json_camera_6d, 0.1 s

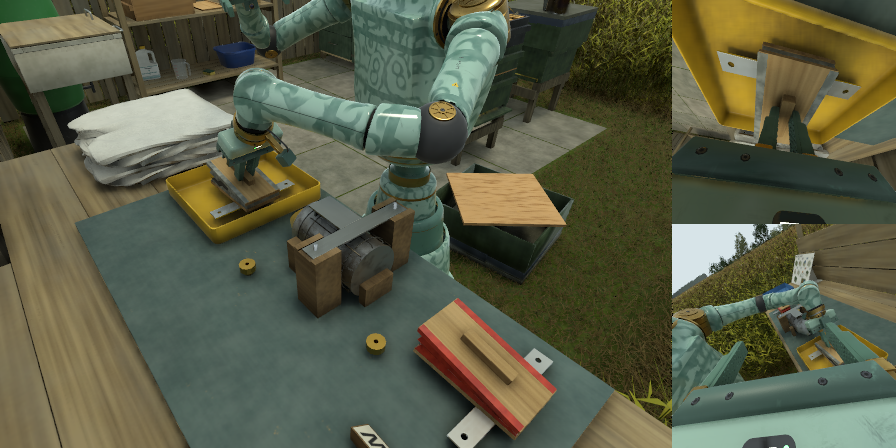R -164 -464 873, 39 71 -59, -92 33 -21, 110. L -186 -106 843, -29 49 82, -77 40 -50, 15. Base. Camera 1397, 0 -79 -61
{"right": {"position": [-0.164, -0.464, 0.873], "rotation": [-0.047, -0.619, -0.784, -0.920, 0.332, -0.207], "gripper": 0.110}, "left": {"position": [-0.186, -0.106, 0.843], "rotation": [0.576, 0.775, -0.258, -0.765, 0.401, -0.503], "gripper": 0.015}, "base": [0.000, 0.000, 0.000]}

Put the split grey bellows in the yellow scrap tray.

{"right": {"position": [-0.164, -0.465, 0.873], "rotation": [-0.046, -0.620, -0.784, -0.920, 0.331, -0.208], "gripper": 0.110}, "left": {"position": [-0.185, -0.095, 0.852], "rotation": [0.577, 0.776, -0.257, -0.764, 0.401, -0.505], "gripper": 0.007}, "base": [0.000, 0.000, 0.000]}
